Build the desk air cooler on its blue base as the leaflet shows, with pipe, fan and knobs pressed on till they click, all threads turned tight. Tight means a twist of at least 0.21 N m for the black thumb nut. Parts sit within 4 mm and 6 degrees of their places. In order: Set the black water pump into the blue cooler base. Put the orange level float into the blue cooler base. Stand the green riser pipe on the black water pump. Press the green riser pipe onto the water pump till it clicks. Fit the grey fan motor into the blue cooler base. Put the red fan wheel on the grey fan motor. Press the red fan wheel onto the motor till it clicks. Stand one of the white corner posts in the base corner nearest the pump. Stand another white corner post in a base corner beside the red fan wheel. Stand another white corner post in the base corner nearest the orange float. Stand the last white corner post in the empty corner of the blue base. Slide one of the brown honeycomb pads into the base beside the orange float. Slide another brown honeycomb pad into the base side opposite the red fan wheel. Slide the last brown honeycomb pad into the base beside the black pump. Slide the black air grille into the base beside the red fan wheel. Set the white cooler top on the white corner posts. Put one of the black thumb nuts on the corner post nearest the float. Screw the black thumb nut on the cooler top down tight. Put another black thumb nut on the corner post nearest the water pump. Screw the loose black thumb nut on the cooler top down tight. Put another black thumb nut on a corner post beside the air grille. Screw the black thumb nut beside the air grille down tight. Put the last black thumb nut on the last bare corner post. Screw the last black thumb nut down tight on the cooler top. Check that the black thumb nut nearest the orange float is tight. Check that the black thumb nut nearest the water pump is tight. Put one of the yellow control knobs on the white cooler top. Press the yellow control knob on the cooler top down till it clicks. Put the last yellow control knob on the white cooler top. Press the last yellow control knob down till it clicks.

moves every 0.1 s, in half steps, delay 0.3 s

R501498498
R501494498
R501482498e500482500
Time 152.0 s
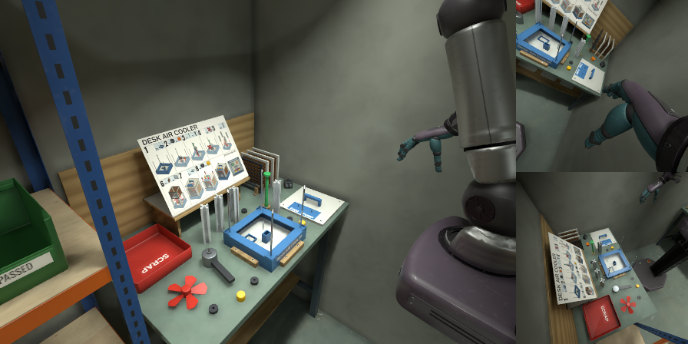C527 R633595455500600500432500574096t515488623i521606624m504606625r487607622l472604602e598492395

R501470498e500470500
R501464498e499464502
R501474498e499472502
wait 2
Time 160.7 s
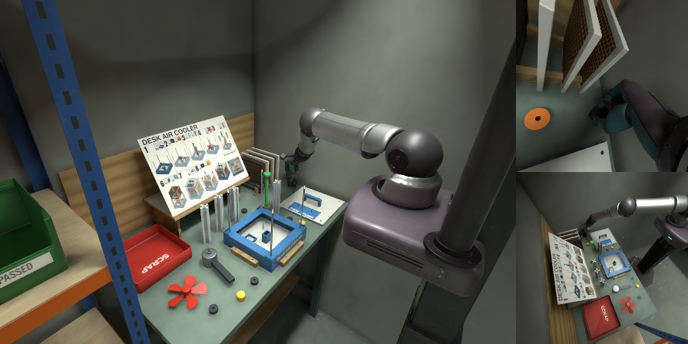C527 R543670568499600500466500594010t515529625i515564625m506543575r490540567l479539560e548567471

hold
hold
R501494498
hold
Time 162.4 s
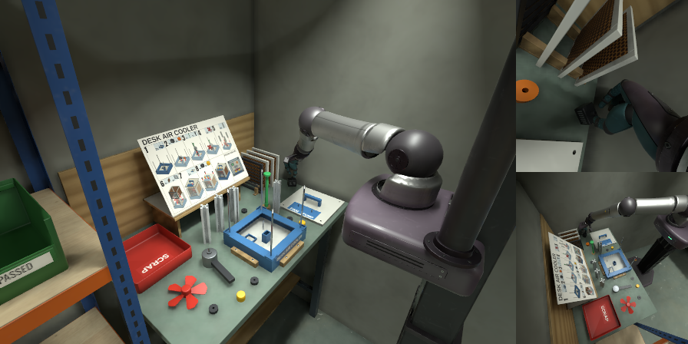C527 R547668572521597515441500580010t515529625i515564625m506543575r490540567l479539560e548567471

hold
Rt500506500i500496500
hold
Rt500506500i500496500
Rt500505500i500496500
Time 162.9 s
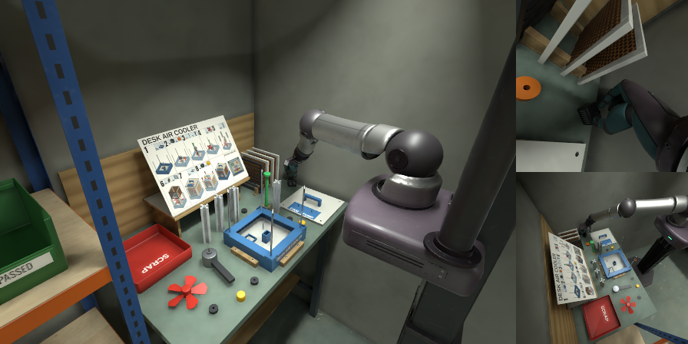C527 R546671572521597515440500580010t515529625i515564625m506543575r490540567l479539560e549569471

Rt500505500i500496501
Rt500505499i500496500
Rt500503499i500498499m500500499r500500499l500500499
Rt501507497i501494497m500500498r500500498l500500498
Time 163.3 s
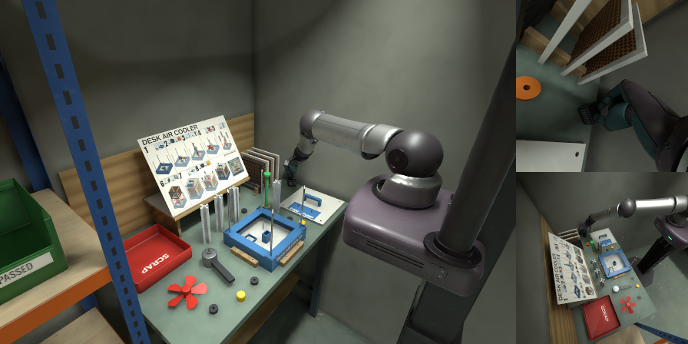C527 R546671572521597515440500580001t515535625i516560625m506543575r490540567l479539560e549569471

Rt501511496i502490496m500500497r500500497l501500497
Rt501511496i502489496m500500497r500500497
R502494497500498500500m500500497r500500497l501501497
R501468491500494500500m500500497r500500497
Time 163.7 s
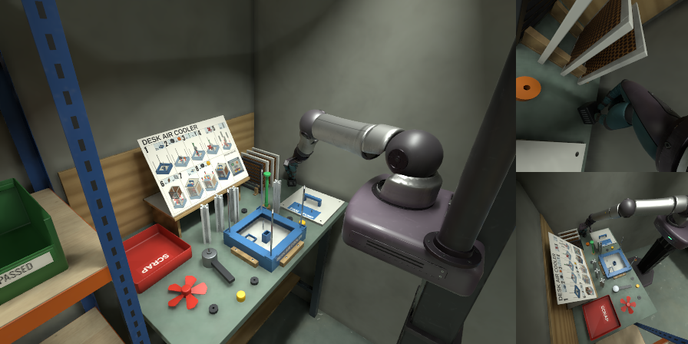C527 R546671572521597515440500580000t515537624i516558625m506543574r490540566l478539559e549569471

R501440479500484500500m500500497r500500497l500500498
R498414454500460500500m500500497r500500497l500500498e490402494
R495404424500436500500e493382489
R492406399500414500500m500500497r500501497l500501498e497386486
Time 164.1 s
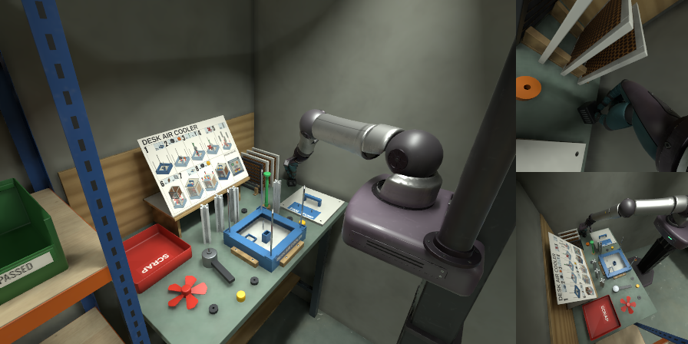C527 R547670572521597515440500580000t515538624i516558625m506544570r490540562l479540556e549569471

R490412383500402500500e502392482
R489420373499396502500m500500497l500501498
R488426368499394502500t502510497m500500497r499501499
R488432363499394502500
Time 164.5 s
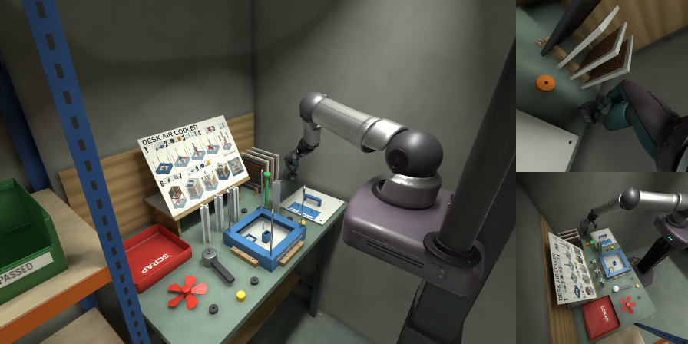C527 R546658564517596520421501562000t515538624i516558625m506544567r490540559l479540553e547553470

R488438359497394501500
R487444353497392501500m500501499r500501499l500501499
R486450351496392500500
R482458350497392501500
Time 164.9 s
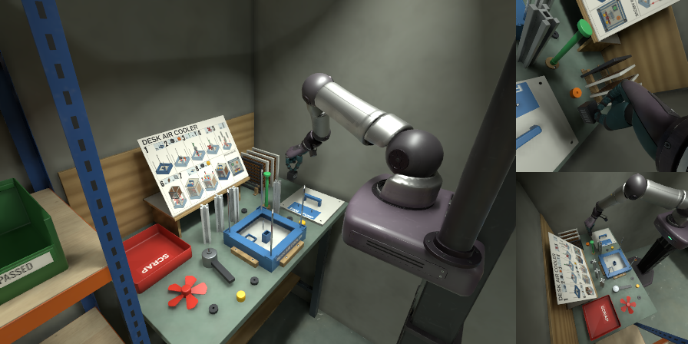C527 R544646545504596527401501513000t515538624i516558625m506544564r490541557l478541552e548539467

R478464353496392500500
R474470355496394500500
R468476361496394500500
R463482366498394499500
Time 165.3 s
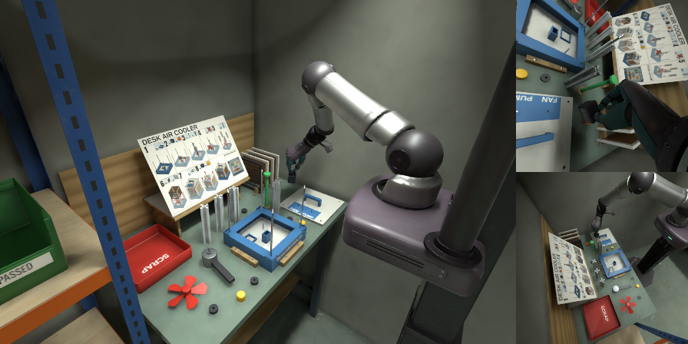C527 R541638524490596525409501459000t515538624i516558625m506545563r490542556l478542551e546531463

R458490373498392499500
R450498382498392499500
R445502391497392498500
R439508401497392498500
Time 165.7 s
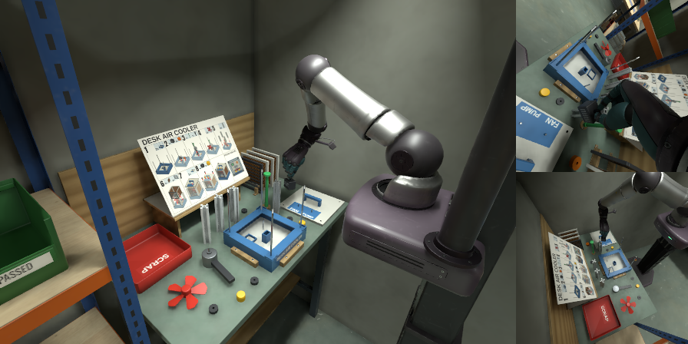C527 R535635503479596515444501417000t515538624i516557625m506545563r490542556l478542551e540527456

R434514410498392499500e429524428
R427518417498394499500e428532423
R423524422498394499500
R419528429498394499500
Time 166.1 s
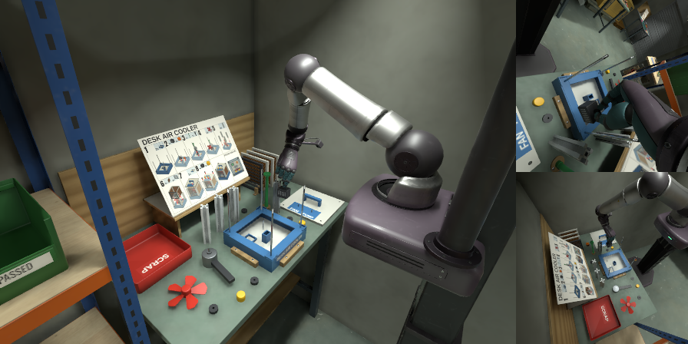C527 R527635485474597501496500400000t515538624i516557625m506545563r490542556l478542551e531526447

R417534432498394499500
R413542439500394500500
R412550441500396500500
R409566446500398500500e444584411
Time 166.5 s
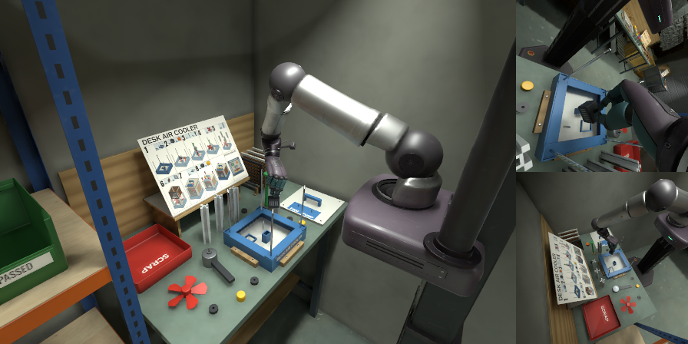C527 R516638473478597487550500413000t515538624i516557625m506545563r490542556l478542551e520531435

R413580451500402500500e446604408
R432590462500424500500e455616421
R455590474500448500500
R480568487
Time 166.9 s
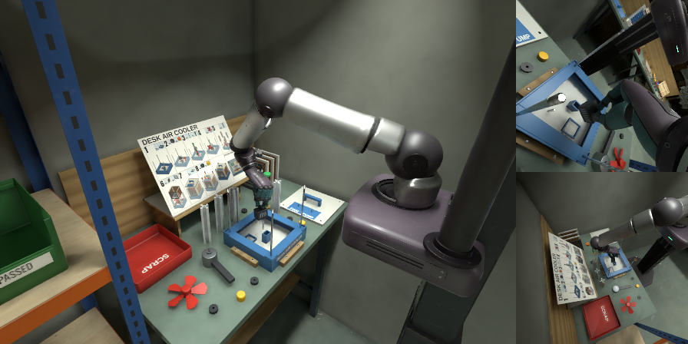C527 R503645463488597477588499452000t515538624i516557625m506545563r490542556l478542551e512540424

hold
R499516497
hold
hold
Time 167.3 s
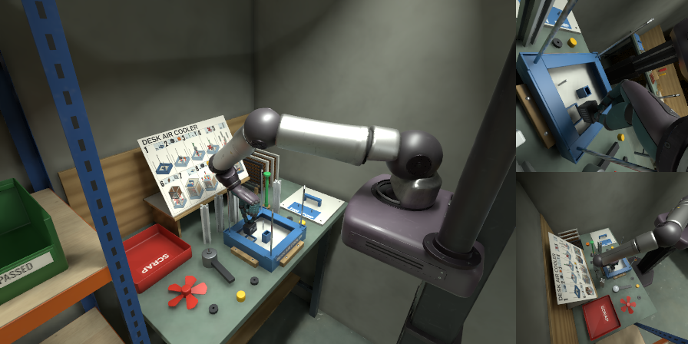C527 R494659458497597474599499484000t515538624i516557625m506545563r490542556l478542551e506555414

hold
hold
hold
R505498503
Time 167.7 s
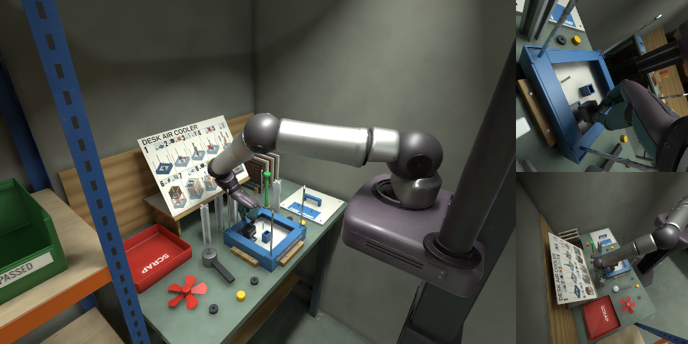C527 R493661458497597474599499486000t515538624i516557625m506545563r490542556l478542551e506557414

hold
hold
R505498503
hold
hold
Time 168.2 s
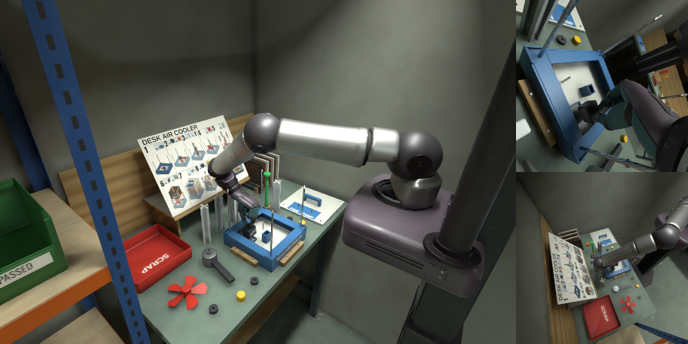C527 R493661458497597474599499486000t515538624i516557625m506545563r490542556l478542551e506557414

hold
hold
R506504501500500512500
R509508501501502522500
R513514501502504532500
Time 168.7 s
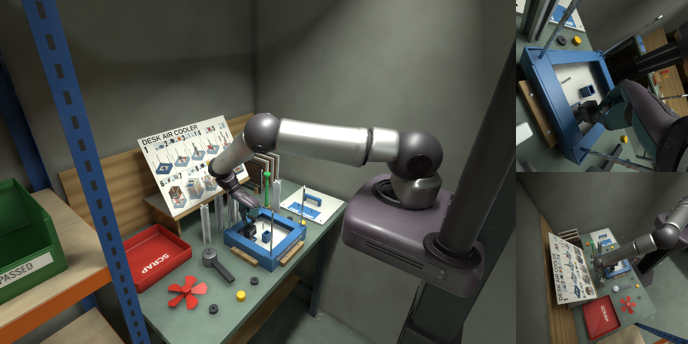C527 R494661458497597474599499486000t515538624i516557625m506545563r490542556l478542551e506557414

R515516502501506536500
R517516503500506538500
R517516503500506535500
R512518503500504526500
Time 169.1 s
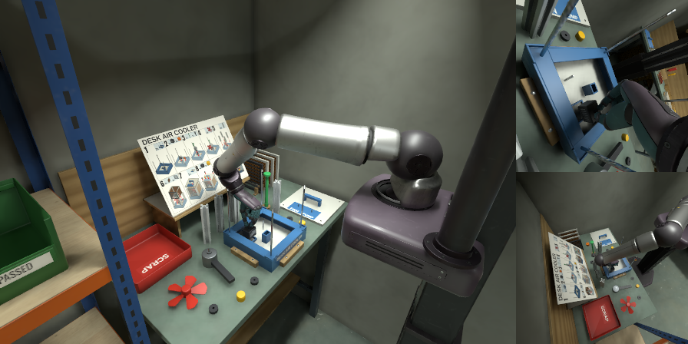C527 R494663458487596475598509485000t516538624i516557625m506545563r490542556l478542551e506554414

R509518501
R509516501
R511508502
R515504502
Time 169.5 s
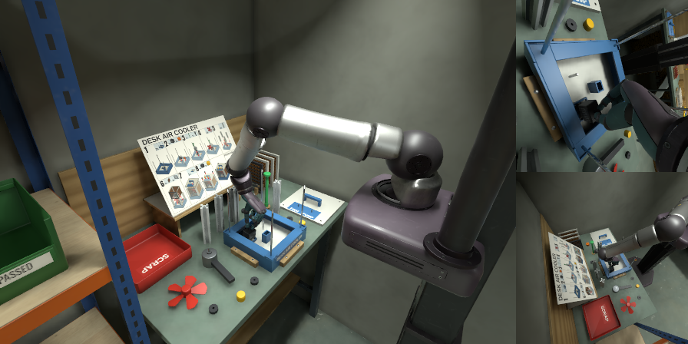C527 R495665459470592475595526482000t516538624i516557625m506545563r490542556l478542551e508548415

R515500502
R511498502499500497500
R504498500500500493500
R496500502499500483500
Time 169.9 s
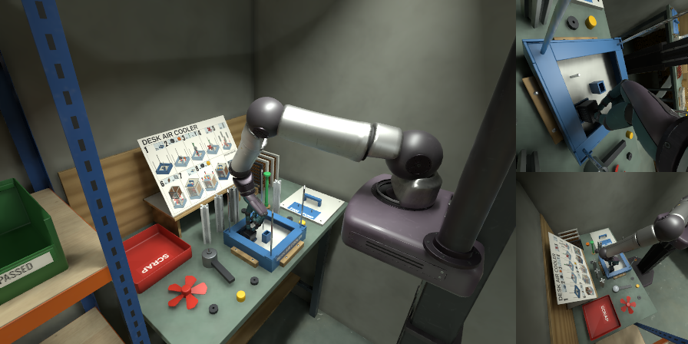C527 R496667459469592475594528482000t516538624i516557625m506545563r490542556l478542551e508548416

R488502500500500474500
R486502501500500469500
R484504499500500469500
R488504500502500478500
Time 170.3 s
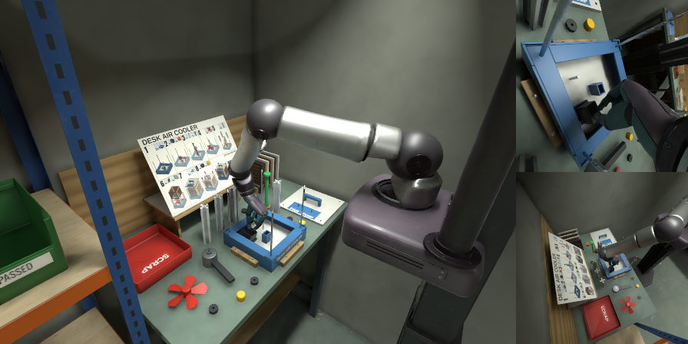C527 R497667459473593475596523482000t515538624i516557625m506545563r490542556l478542551e508549416

R491508499t500506498i500496499r500501500
R496508500500500496500i501494498m500500501l500500501
Rt501506498
hold
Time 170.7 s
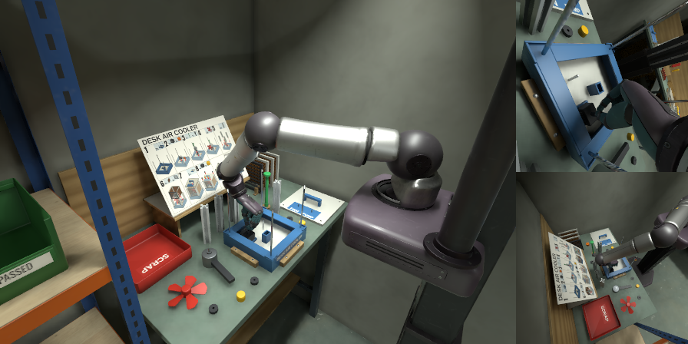C527 R495668459487596475598509482000t516543623i517553624m506545563r490542556l478542551e507557416

Rm500500499l501500500
Rm500500499
hold
Rt501504498
hold
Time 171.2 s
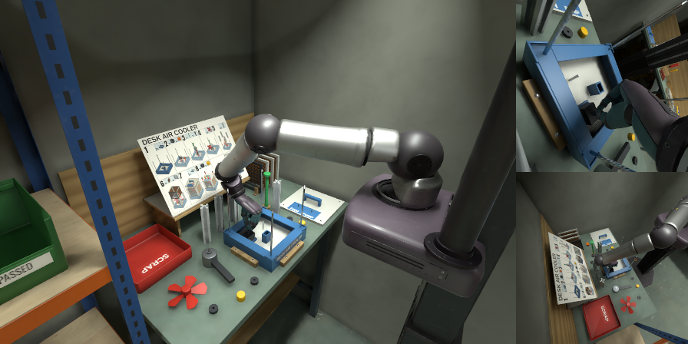C527 R494668460488596476598508482000t515545622i517555624m506545563r490543556l478542551e507558416

Rt501503498i501493497
R502504497i501494498
R502494497t501503499
R502482497t501503499i501495498
R503466499t500501500i500499500
R503456499t500497502i500502502m500499512r500497510l501497508
R500452500
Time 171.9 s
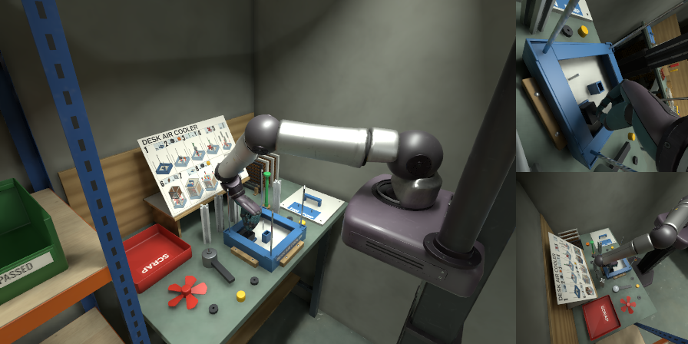C527 R494668459488596476598508482000t515542622i517553624m506545562r490543556l478542551e506559416

R498452499t500500501i500498501
R498462499t500502501i500496500
Rt500503500i500496499l500500501
Ri500494498
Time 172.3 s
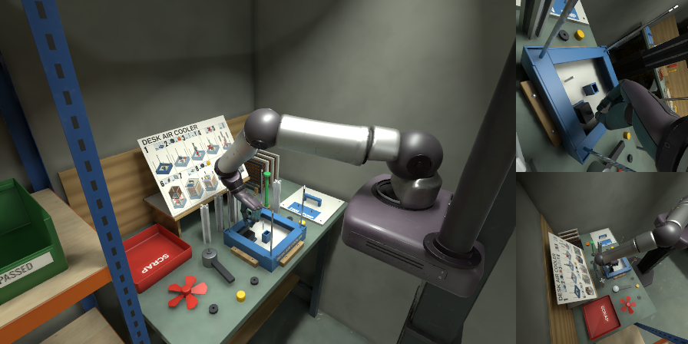C527 R494662459488596476598508482000t515539624i517555626m506543573r490540565l479539558e506555414

Rt501507498i501491497m500500498r500501498l500500498
Rt501505498i501494498m500500497r500500497
R504492500m500500497r500500497l500500497
R506468501t501504498m500500497r500500497
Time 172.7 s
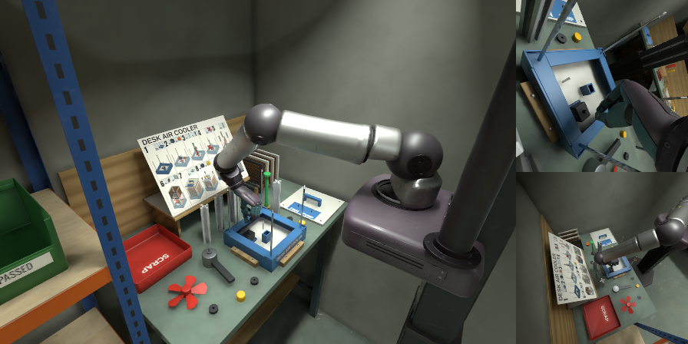C527 R494658459488596476598508482000t515540625i516552626m506544574r490540566l479539560e507551413

R515440502m500500497l500501498
R535410505r500501498
R560396506i501496499
R591406509
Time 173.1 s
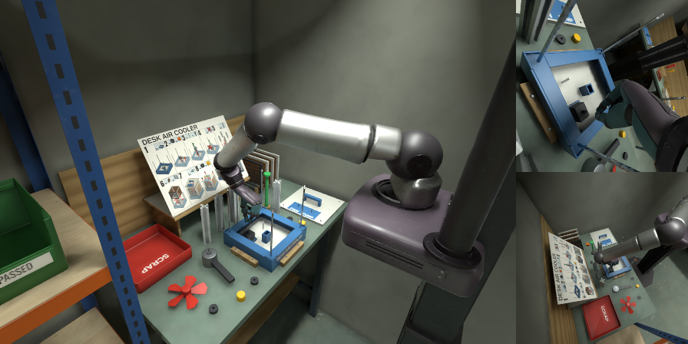C527 R494656459488596476598508482000t515540624i517551625m506544570r490540562l479539556e507551413

R609434511
R603480512t500504499
R581514510
R551524505
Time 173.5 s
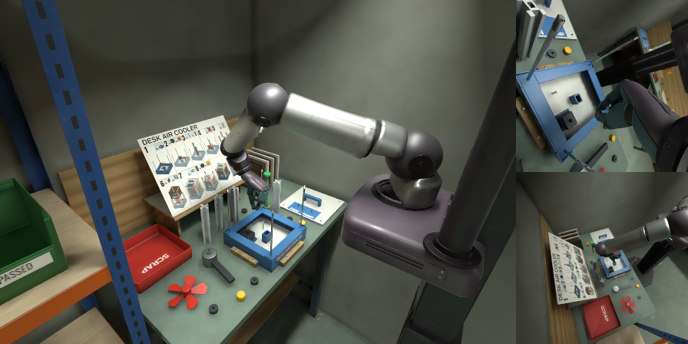C527 R502642460487596476598508482000t515540624i517552626m506544569r490541561l478540555e509539410

Rt500504499
hold
hold
hold
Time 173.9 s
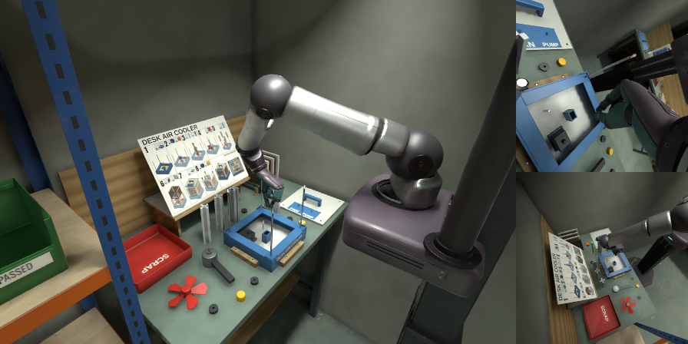C527 R514643462488596475598508482000t515540624i517551626m506544569r490541561l478540555e510534410

hold
R504466505
R505430510i500497499
R509388527t500503499
R514360546e521446492
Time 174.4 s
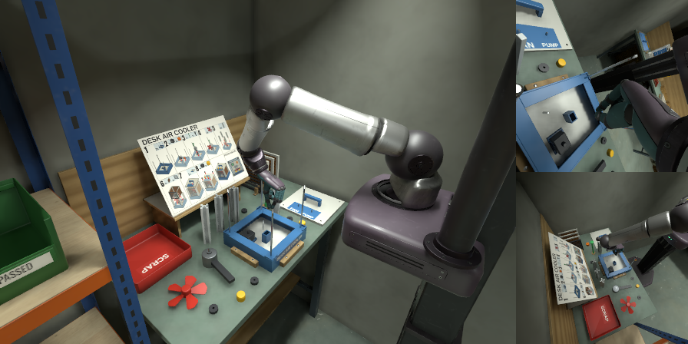C527 R515643461488596476598508482000t515540624i517551626m506544569r490541561l478540555e510535410

R519352573e523456509
R523354596
R527374620
R532400635
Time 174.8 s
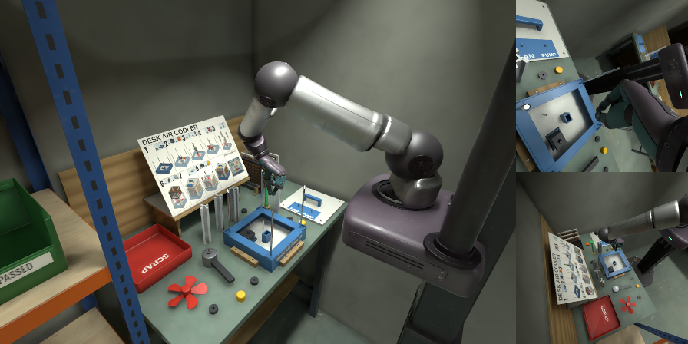C527 R516628466488596476598508482000t514540624i517551626m506544569r490541561l478540555e513527409

R531450629i501497499
R525498607
R518520570t501503498
hold
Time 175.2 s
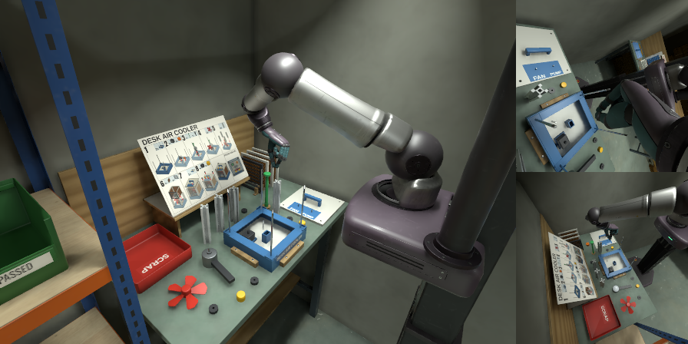C527 R519609483488596475598508482000t514540624i517551626m506544569r490541561l478540555e516523416

hold
hold
hold
hold
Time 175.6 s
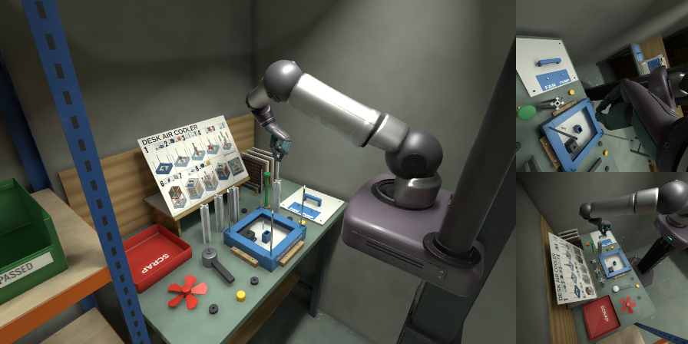C527 R521611494488596475598508482000t515540623i518551626m506544569r490541561l478540555e518528427

hold
R502500501
hold
hold
Ri500497499
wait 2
R504476517497518501500t500501500i500499500
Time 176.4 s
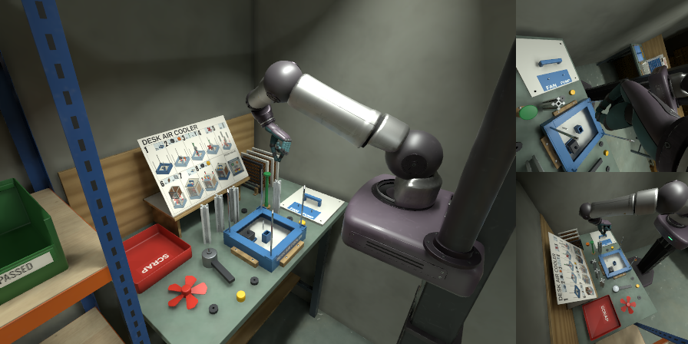C527 R521611495488596475598508482000t515540623i517551626m506544569r490541561l478540555e518529428

R507454535492540502500t500490501i499511502m500500502r500500502l500500501
R510448560488566504500t500479501i498524501m500500505r500499504l501499503
R513460578482584506500t500476500i498526499m500500505r500499505l501499504
R515486587481590507500t500484500i499518498r500499503e610530660
R516508585483590508500e639520663
R517528586485590512500t500498500e654524654
